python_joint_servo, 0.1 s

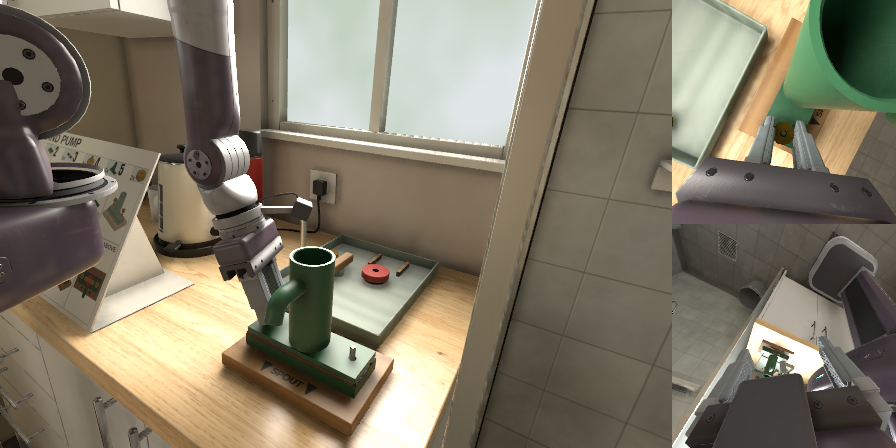R joints 4 7 -5 133 34 51 26, 342 -113 323, 3 43 -90, -80 -53 -28, 94. L joints 69 -10 79 108 -59 -19 -173, 198 380 75, 33 10 -94, 29 -96 0, 27. Torso joints 860. Base. Camera 493 44 375, -47 81 -35, 85 52 6
right.servo_j([0.075, 0.119, -0.096, 2.318, 0.592, 0.896, 0.462])
right.gripper.move(0.094)
left.servo_j([1.212, -0.169, 1.377, 1.888, -1.038, -0.326, -3.015])
left.gripper.move(0.027)
torso.move(0.860)
base.move(0.000, 0.000, 0.000)

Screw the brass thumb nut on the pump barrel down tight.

right.servo_j([0.074, 0.119, -0.094, 2.320, 0.593, 0.893, 0.461])
left.servo_j([1.282, 0.030, 1.203, 1.843, -1.643, -0.346, -2.974])
left.gripper.move(0.019)
torso.move(0.861)
